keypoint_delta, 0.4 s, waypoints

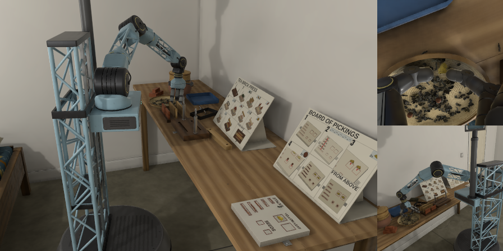R -68 731 2191, -2 99 -11, -9 -11 -99, 21, tips 0 -24 158, 30 124 157, 0 21 160, -30 121 160. Base. Camera 1520, 0 38 93, 100 -1 0

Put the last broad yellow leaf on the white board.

R500502499499499485501501511t500506501i500500500m500492500r500503497 B500500501
